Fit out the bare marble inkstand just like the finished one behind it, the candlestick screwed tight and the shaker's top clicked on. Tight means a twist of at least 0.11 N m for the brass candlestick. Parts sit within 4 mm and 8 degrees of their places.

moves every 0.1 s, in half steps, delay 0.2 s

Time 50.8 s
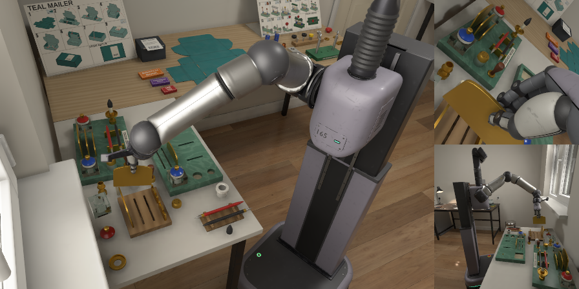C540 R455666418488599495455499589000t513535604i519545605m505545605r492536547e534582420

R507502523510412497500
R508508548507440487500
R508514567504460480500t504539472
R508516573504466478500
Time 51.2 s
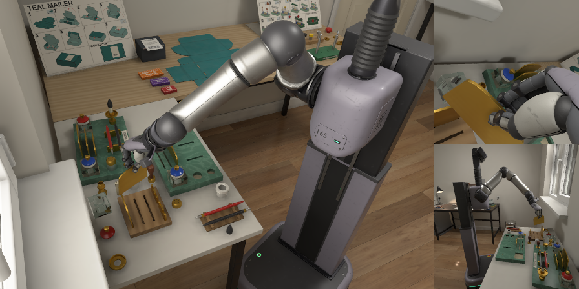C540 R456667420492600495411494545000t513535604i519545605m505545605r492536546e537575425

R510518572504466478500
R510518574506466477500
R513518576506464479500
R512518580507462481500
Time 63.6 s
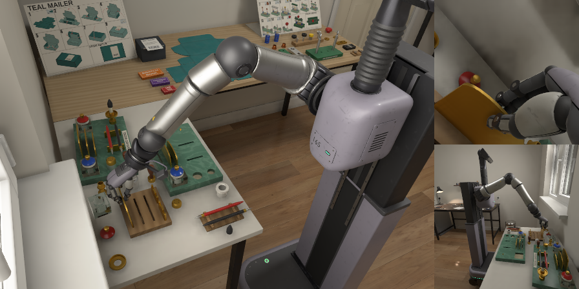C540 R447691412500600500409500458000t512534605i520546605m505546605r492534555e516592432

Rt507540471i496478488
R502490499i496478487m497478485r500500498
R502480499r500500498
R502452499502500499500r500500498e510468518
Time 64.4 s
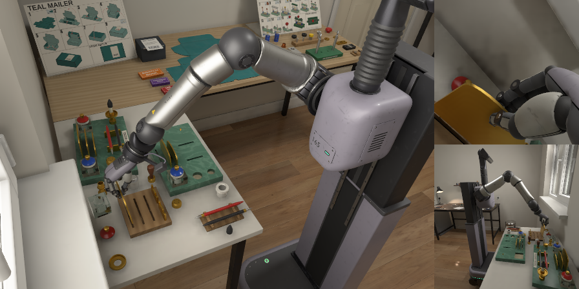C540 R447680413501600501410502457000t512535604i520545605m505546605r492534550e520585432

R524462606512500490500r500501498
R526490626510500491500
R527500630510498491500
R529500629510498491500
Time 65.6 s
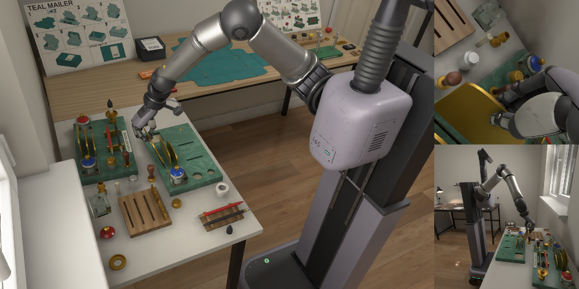C540 R458681465518597517413523458000t512536604i519545605m505546605r492536546e517579450

hold
hold
hold
R513504507499502504500e501488537
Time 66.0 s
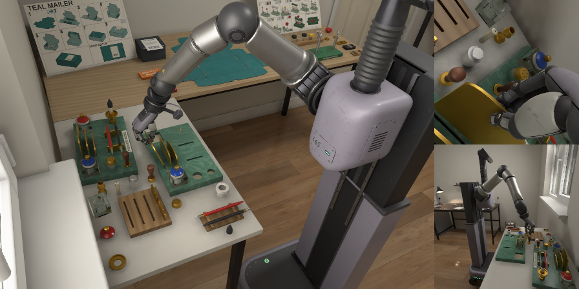C540 R458682465518597518413524458000t512536604i519545605m505546605r492536546e517580450

R521512512499502509500e502482568
R520514511e499488565
R509510503e496498535
R501508496e493506513
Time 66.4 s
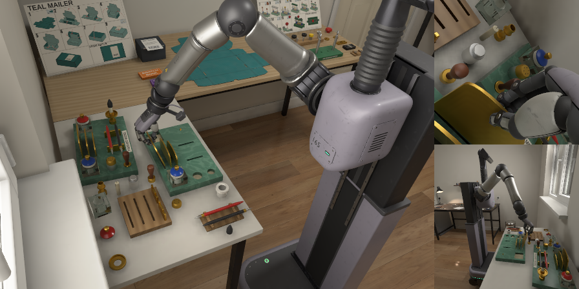C540 R460685467515597517411521458000t512536604i519545605m505546605r492536546e517578459

R498508494499500503500e493508513
R502504499496500508500e500500561
R515500500495500510500e509492585
R523498499491500513500e511490549
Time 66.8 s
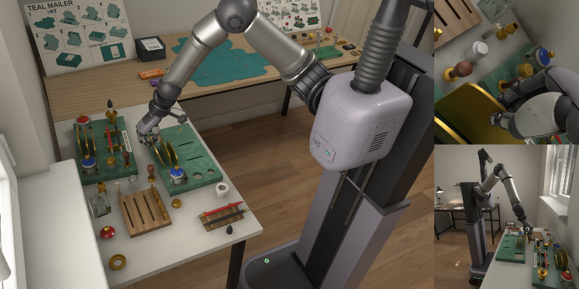C540 R460687466513598516411519458000t512536604i519545605m505546605r492536546e516578463

R523496499492500515500e507492487
R519496500493500519500
R523496506489500526500
R528498515485500532500
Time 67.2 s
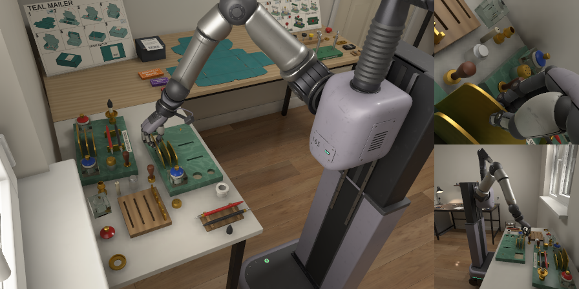C540 R463687466502599511410507457000t512535604i519545605m505545605r492536546e517577465

R519500521480502523500
R507504523480502508500
R498510515485500498500t506539472
R499512509492500496500
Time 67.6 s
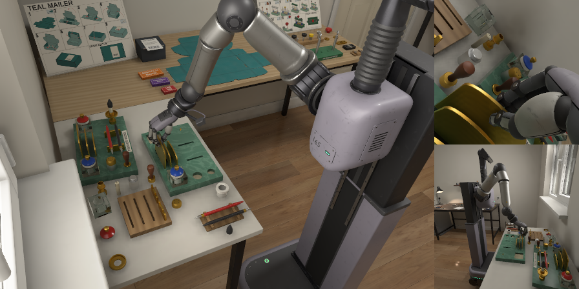C540 R466688469490600499410491458000t512535604i519545605m505545605r492536546e516578464

hold
hold
hold
hold
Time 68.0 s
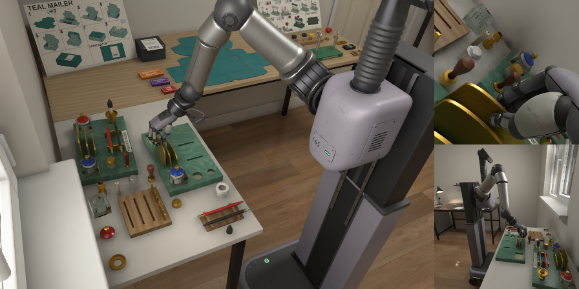C540 R465689470492600497409491458000t512535604i519545605m505545605r492536546e515580468

R502500499t505533480i497483492m499482489
Rt501514494i499493497m499493496
Rt500499500i500501500m500501500
R502498499t500498500i500502500m501502500
Rt500498500i500503500m501503500
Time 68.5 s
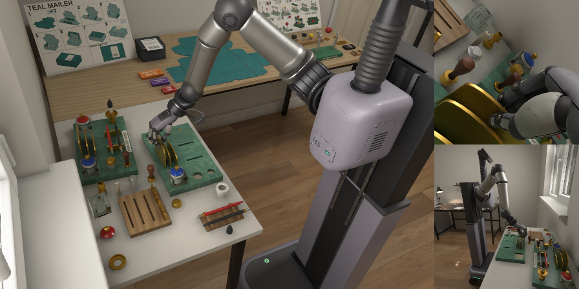C540 R465689470492600497409491458000t511534604i519546605m504546605r492536546e515580468

Rt500497500i500504500m500504500
Rt501494500i500505500m500505500r500499504
Ri501503500m500503500r500498505
Rr500498506
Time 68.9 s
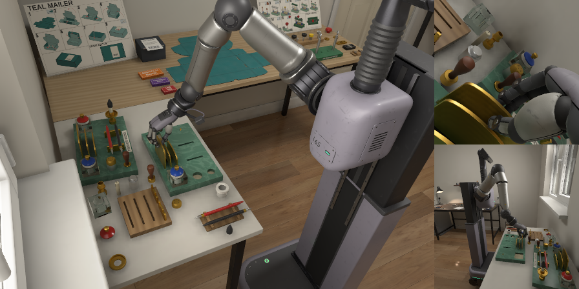C540 R465689470492600497409491458008t512530604i519551605m505551605r492536547e515580468

Rr500499505
hold
Rr500500502
hold
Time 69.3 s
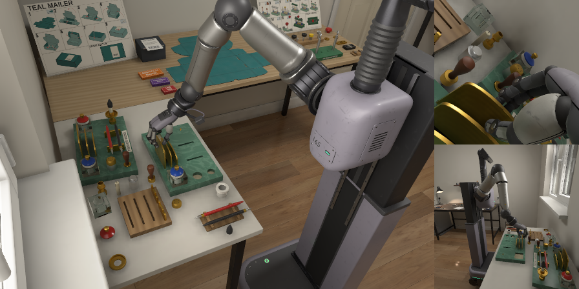C540 R465689470492600497409491458013t512527604i520552605m505552605r492534554e515580468

R501496497r500500501
R501492497
R502472499
R503448497
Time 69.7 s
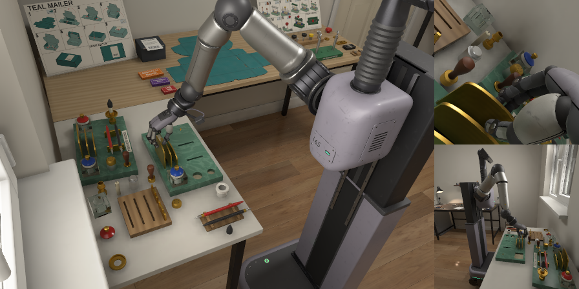C540 R465689470492600497409491458013t512526604i520552605m505552605r492534555e515580468

R503444476
R502456451501500497500t500498500i500503500m500502500
R502488424503500495500
R500516406502500493500t500498500m500502500
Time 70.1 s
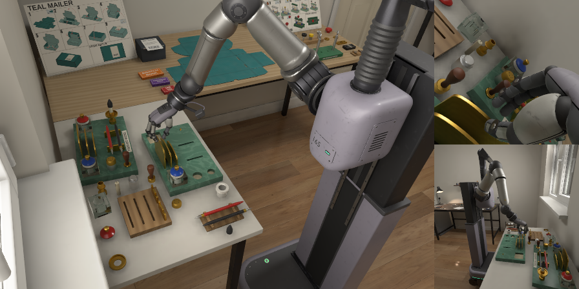C540 R466680465493600497409492458015t512526604i520553605m505553605r492534555e521573466

R501536395502498493500
R502542391502498493500
R502544393
R505544394501500496500
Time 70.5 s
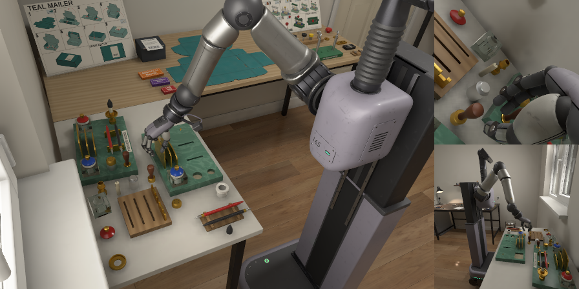C540 R465685449497600499409496458018t512524604i520555605m505555605r492534555e519576453

R504544411501500496500e497542423
R504544432501500496500
R503530461
R501514483
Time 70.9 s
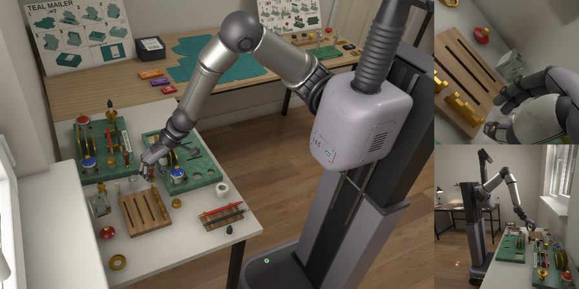C540 R466693433500600500409500458018t512524604i520555605m505555605r492534555e518583439

hold
hold
hold
hold
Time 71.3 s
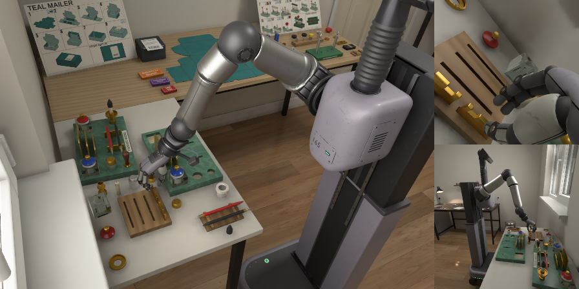C540 R465695430500600500409500458018t512524604i520555605m505555605r492534555e518585437

hold
hold
R500498500
hold
hold
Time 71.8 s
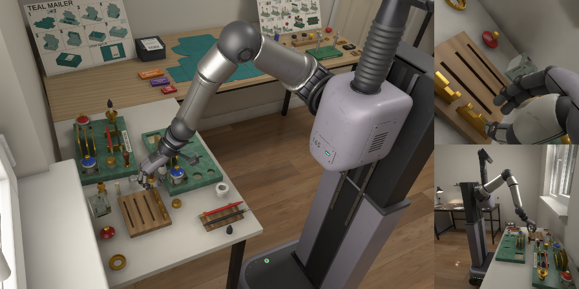C540 R465695431500600500409500458018t512524604i520555605m505555605r492534555e518585437

hold
R502518499502498499500
R500538500t500504500i500496500m500496500
R500546500t500505500m500495500
R500542500t500505500i500495500m500495500
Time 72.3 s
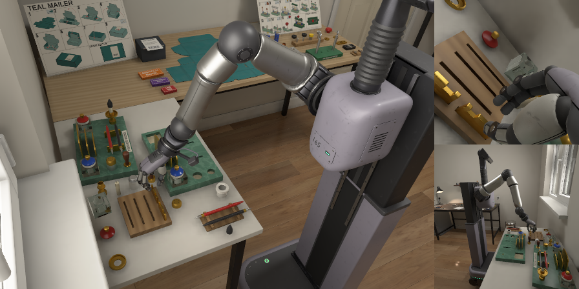C540 R465697431500600500410500457018t512524604i520555605m505554605r492534555e516588436

R502526499t500504500i500495500m500495500
Rt500504500i500495500m500495500
Rt500504500i500495500m500495500
Rt500499500i500495500m500494500
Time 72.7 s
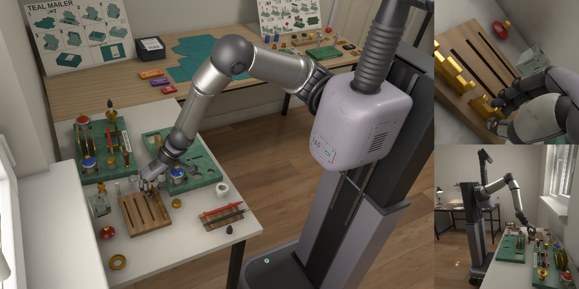C540 R465704431500600500410501457006t512530604i520549605m505548605r492534555e514593435

Rt501508498i499496499m500496498
Rt503526488i497489495m499489493r500500498
Rt506540475i495483490m498483488
Rt507542471i495480488m498480486r500500497
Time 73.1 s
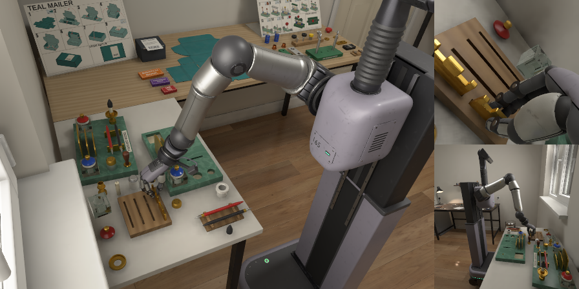C540 R465704431500600500410500457002t512530605i520545606m506545606r492534555e514593435

Ri494479488m497479485
Rr500500498
Rr500500498
R504498499r500500498
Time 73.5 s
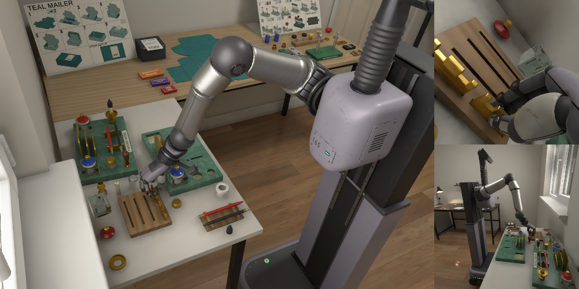C540 R465704431500600500410500457000t512533604i520545605m505545605r492534552e514593435

hold
Rr500500498
hold
hold
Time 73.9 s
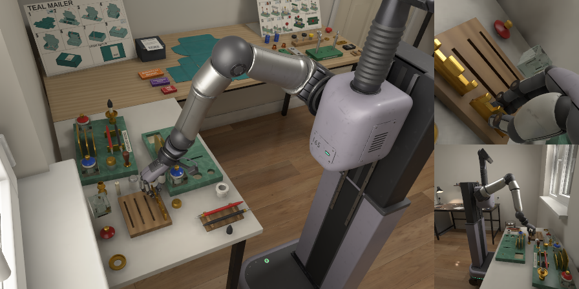C540 R465704431500600500410500457000t512533604i520545605m506545605r492534549e514593435

R502490499r500501499
R502480499
R501458497500494500500
R501436497502486499500r500501499
R502420499504474499500
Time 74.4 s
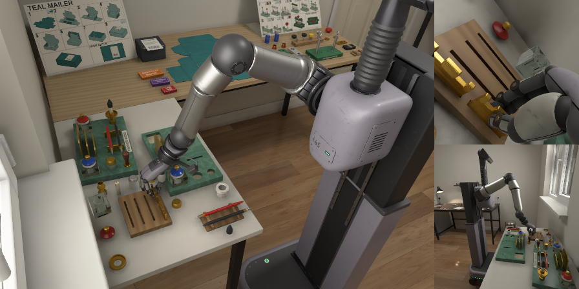C540 R465701431500600500410500456000t512533604i520545605m506545605r492535548e515590436

R503416501506464498500e514432592
R506424505508458498500e509442617
R511436509507456496500e503460646
R516448518508456500500e507474625
